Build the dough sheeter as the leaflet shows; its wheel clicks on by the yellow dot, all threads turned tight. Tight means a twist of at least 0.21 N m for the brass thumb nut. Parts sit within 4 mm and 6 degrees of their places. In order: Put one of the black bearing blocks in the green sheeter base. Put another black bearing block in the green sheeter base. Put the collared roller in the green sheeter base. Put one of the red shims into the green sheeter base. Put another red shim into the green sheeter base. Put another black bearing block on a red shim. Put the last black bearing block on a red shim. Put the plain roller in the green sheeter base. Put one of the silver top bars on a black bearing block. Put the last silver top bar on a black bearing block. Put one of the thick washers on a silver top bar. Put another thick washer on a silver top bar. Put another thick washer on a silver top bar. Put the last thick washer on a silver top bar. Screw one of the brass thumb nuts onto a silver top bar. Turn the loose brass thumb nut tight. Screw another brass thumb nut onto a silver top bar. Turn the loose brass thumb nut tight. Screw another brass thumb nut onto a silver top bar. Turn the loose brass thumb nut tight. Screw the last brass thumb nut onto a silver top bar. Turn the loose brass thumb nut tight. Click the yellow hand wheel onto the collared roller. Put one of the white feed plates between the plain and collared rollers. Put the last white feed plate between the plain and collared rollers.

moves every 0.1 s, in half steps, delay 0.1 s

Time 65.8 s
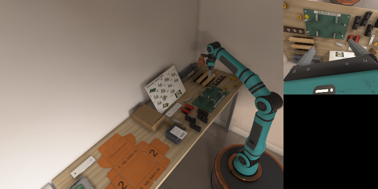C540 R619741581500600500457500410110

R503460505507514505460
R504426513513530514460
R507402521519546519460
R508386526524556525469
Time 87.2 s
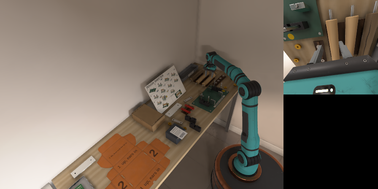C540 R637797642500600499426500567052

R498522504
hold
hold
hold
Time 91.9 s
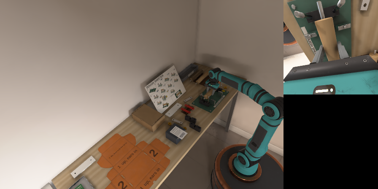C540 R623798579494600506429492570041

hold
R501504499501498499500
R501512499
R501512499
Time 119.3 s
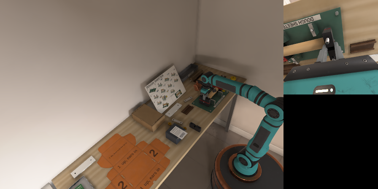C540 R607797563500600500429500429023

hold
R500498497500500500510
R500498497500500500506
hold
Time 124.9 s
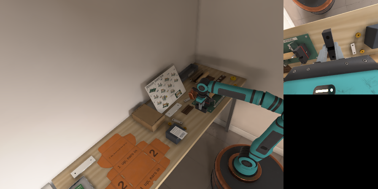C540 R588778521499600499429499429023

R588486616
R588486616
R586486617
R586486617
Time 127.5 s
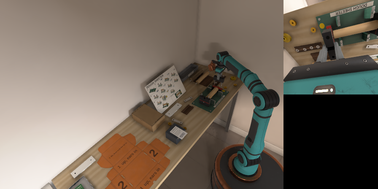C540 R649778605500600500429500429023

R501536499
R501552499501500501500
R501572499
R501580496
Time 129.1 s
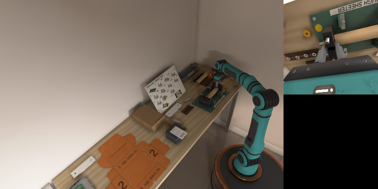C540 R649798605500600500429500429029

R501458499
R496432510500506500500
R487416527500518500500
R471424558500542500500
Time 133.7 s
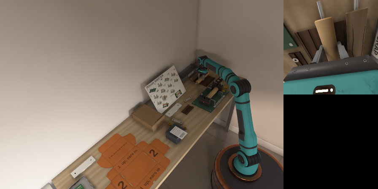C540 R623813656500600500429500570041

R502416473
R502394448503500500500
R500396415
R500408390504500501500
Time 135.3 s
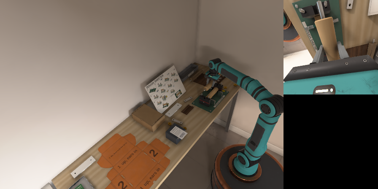C540 R623780584494600506429492570041

R500536483
hold
hold
hold
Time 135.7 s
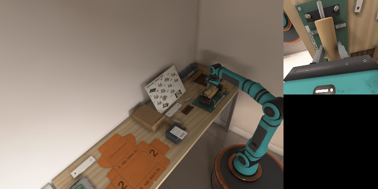C540 R623788579494600505429492570041

hold
R501504499
R501514499
R501520499503500500500
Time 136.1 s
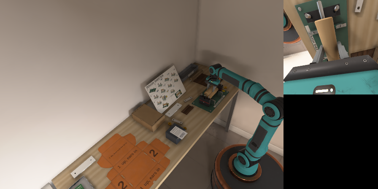C540 R623788579494600506429492570041

R501520499
R501522499
R501526499
R500522500500500500500
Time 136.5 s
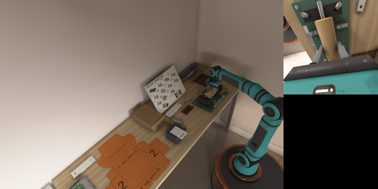C540 R623793579494600506429491570041

R500514500
R501504496
R504502493
R503502494
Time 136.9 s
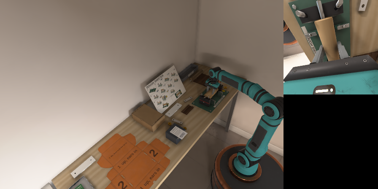C540 R623796580493600506429491570041

R500502497
R500502500
hold
hold
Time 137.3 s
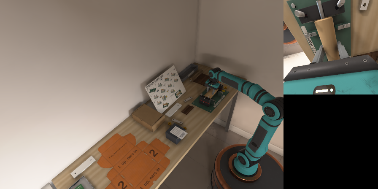C540 R623797580494600507429491570041

hold
R500500497499500501510
R500500497499500501507
hold
hold
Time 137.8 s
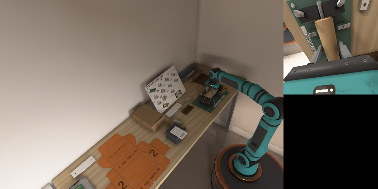C540 R623797580494600507429491570048

R501494496
R503476494
R503456494
R497436497
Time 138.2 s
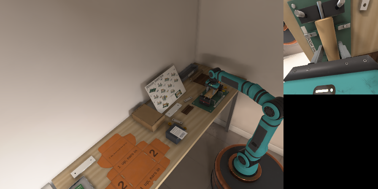C540 R623797579494600506429491570048

R483432500
R450452510499506499500
R415480519496512499487
R387510528494518497500
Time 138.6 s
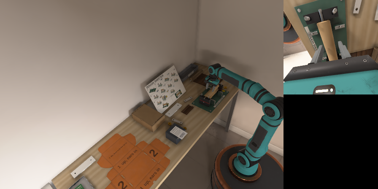C540 R620786580494600506430491570048

R376530531493522496500
R376546530494524495500
R379558529494526495500
R395576525495522496500
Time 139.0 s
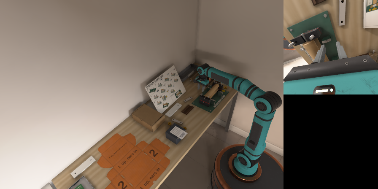C540 R600790585498600503439496579035

R414588520497518498500
R447584511498510499500
R472568504
R491538499
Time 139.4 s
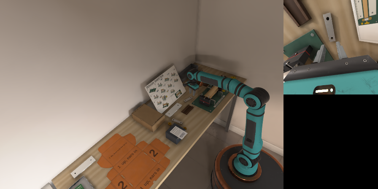C540 R583805590500600500448500585035

hold
R501502498
hold
hold
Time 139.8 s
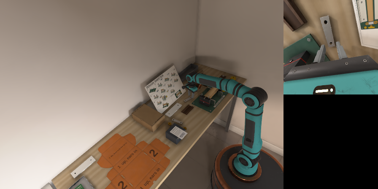C540 R582810590500600500448500586035

hold
hold
hold
R503498499
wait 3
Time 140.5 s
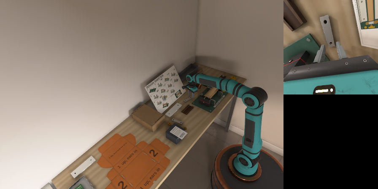C540 R582810590500600501448500586035

R499508497
R499520497
R500528500
R501526498
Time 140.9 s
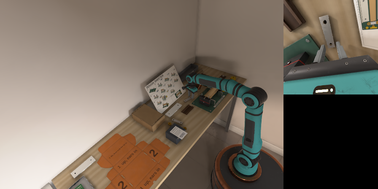C540 R582813590500600501448500586035

R501518498
R501512498
hold
hold
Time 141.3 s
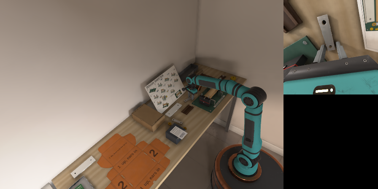C540 R582816590500600501448500586035

hold
R500498496500500500482
hold
hold
R501498498
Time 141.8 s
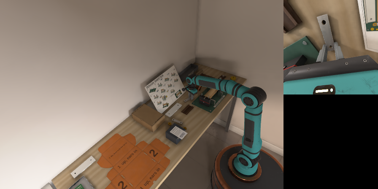C540 R582817590500600500448500586023

hold
R501498498500500500493
R501498498500500500504
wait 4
R501474498
R501448498500498500500
R502408497500484500500
R505380491500464500500
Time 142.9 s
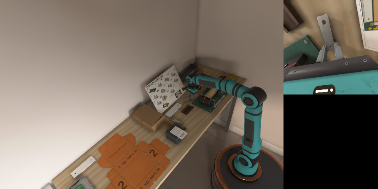C540 R582813590500600500448500586023

R512374484500428500500
R520384475500396500500
R530406468499376501500
R534424462500372503500
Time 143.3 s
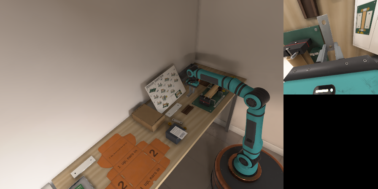C540 R584793588500600500421500561023

R536442460501386502500
R531458463500406500500
R525472470500432500500
R519484477500450500500
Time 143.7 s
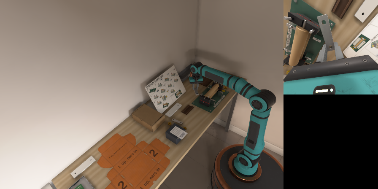C540 R590782582499600500400499495023

R519486479500456500500
R525484473500450500500
R538482457500432500500
R549484444500420500500
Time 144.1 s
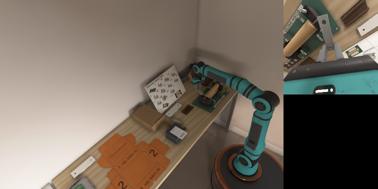C540 R593780578500600500407500464023

R547502448500434500500
R532520464500460500500
R514524483500484500500
R507512493500494500500
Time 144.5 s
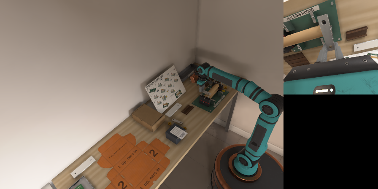C540 R600780570499600500427500431023

hold
hold
hold
R499506499
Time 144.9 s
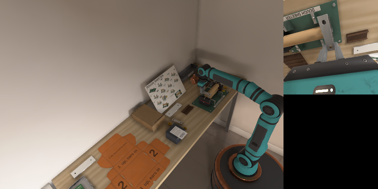C540 R601782569499600500429500429023

R499514499
R500518500500502503500
R501520499
R503528497
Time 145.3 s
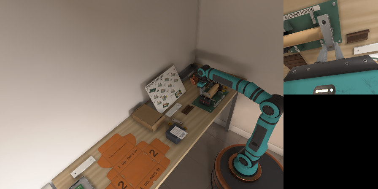C540 R601784570499600500429499429023

R500538497
R500538497
R500530497
R501516499
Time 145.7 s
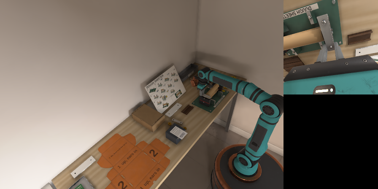C540 R601790570498600500429499430023

hold
hold
hold
R501498496500498500510
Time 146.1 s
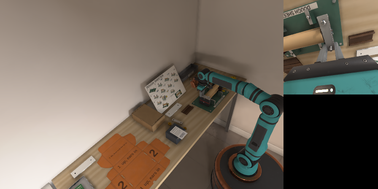C540 R601793570498600500429499430023

R501498496500498500507
hold
hold
R501486499
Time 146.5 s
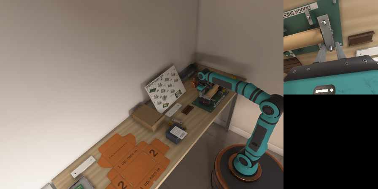C540 R601793569498600500429499429030

R501464499
R500430497
R499396496
R487386482500498500505
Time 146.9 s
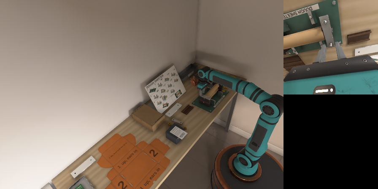C540 R601786570498600500429499429030

R469400463
R444442441501496499500
R421490420501494499500
R408530409500492500500
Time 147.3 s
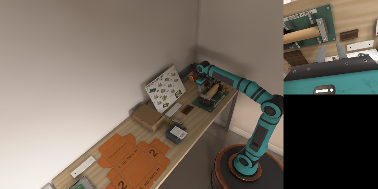C540 R594771563499600500430499428035

R404552403500490500500
R404562403499490501500
R404564403499490501500
R404566403498490501500
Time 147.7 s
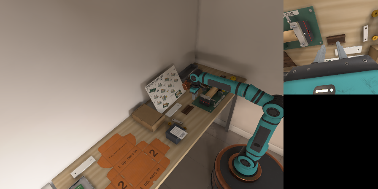C540 R578779547499600501435500424035

R403566404498490501500
R404566403498490501500
R403566404498492501500
R408572407500492500500
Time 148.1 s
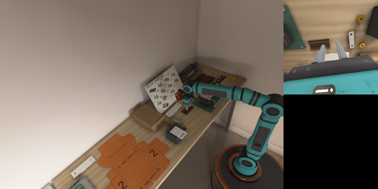C540 R561791530500600500439500420035

R412580413500492500500
R431582429
R455574454
R478554476
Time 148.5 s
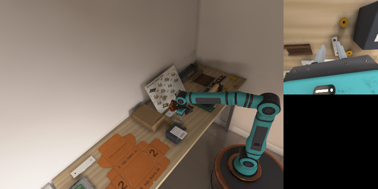C540 R546805516501600501443501418035

R494530492
hold
R502500499
hold
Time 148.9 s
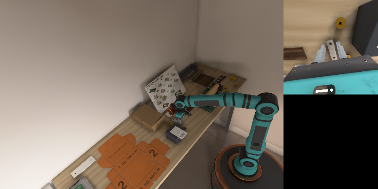C540 R544810514500600500443500418035

hold
R502498499
hold
R503498500
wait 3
R503510500
R501520502
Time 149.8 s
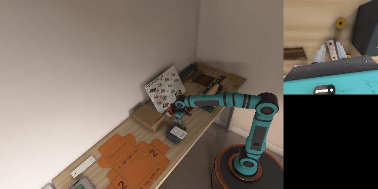C540 R544810515500600500443500418035

R501528502
R501526502
R503520500
R502512499
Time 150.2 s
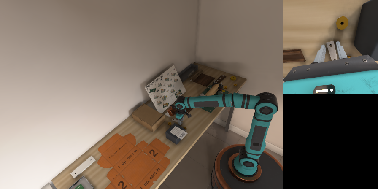C540 R544815515500600500443500418035

R502506499
hold
hold
R502498499500500500482
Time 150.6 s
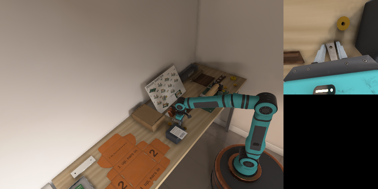C540 R544817515500600500443500418035

hold
hold
hold
hold
R502498499500500500493
R502498499500500500504
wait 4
R503476500
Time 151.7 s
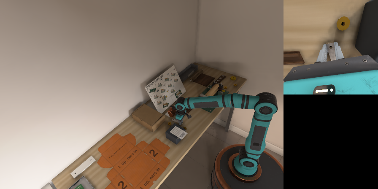C540 R544817515500600500443500418023

R503450500
R504410502
R509382506
R529372521
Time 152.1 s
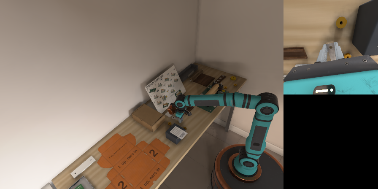C540 R545807515500600500443500418023

R554380538500502500500
R580408559500504500500
R601436573500506500500
R611462583
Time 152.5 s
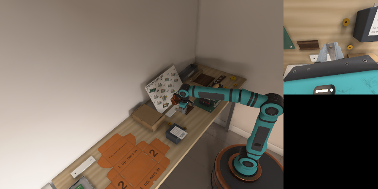C540 R554788522499600500442500419023

R616476588500506500500
R618482589
R620486590502506499500
R621486589502506499500
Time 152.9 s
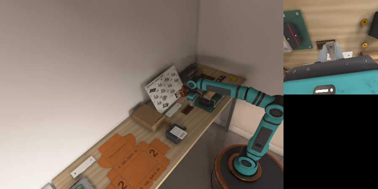C540 R574783538499600499439499421023

R620486589502506499500
R619486589502506499500
R620486591503506497500
R621486590503506497500
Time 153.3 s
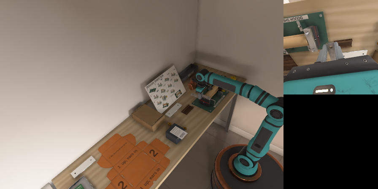C540 R595781553499600499436499423023

R620484590502506499500
R621484588502506499500
R620484589502506499500
R620486589501506499500
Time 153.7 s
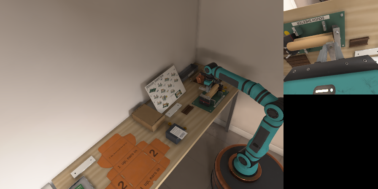C540 R616779569499600500433499426023

R619486589501506499500
R620488591
R619488588500504497500
R617498587500504497500
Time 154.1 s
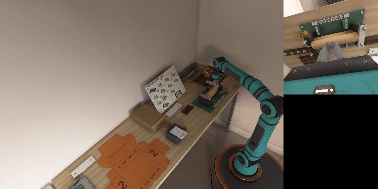C540 R636776585499600500431499428023

R608512580
R582530560501502499500
R551540534
R523532514
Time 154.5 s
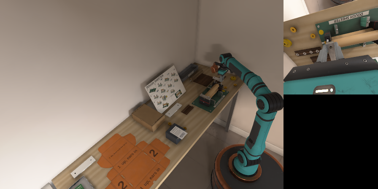C540 R653779598499600499429499429023

hold
R503502500
hold
hold
R500506497500502500500
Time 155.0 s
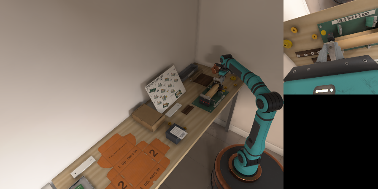C540 R655782599500600500429500429023

R500512497
R500518497
R500518497
R501528496
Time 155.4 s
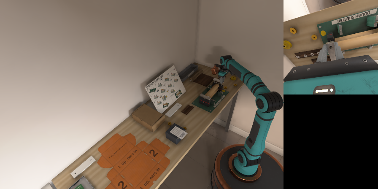C540 R655785599500600500429500430023

R501538496
R501538499
R501530499500500500500
hold
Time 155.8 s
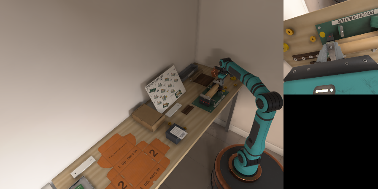C540 R655791599500600499429499430023

hold
hold
R500498497
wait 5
R501496496
hold
hold
R500498497500500500510
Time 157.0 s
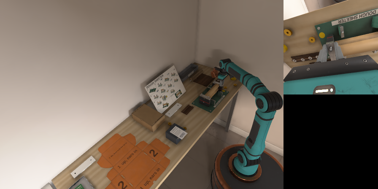C540 R655793599500600499429499430023

R500498497500500500507
hold
hold
R501486499
